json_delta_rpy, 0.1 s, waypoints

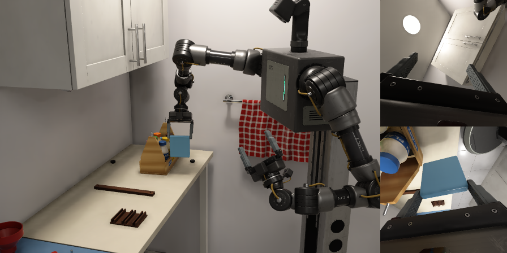R 448 -435 204, 14 42 -90, -95 32 0, 100. L 303 239 378, 26 -59 76, 56 -55 -62, 110. Base. Camera 763 1513 824, -18 -94 -28, -98 19 -1

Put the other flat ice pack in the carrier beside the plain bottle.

{"right": {"position": {"x": 7.6, "y": -9.3, "z": -14.2}, "rotation": {"roll": -0.4, "pitch": 0.2, "yaw": -4.2}, "grip": 0.82}, "left": {"position": {"x": 0.3, "y": 1.0, "z": 0.1}, "rotation": {"roll": -0.1, "pitch": 0.2, "yaw": -0.1}}}
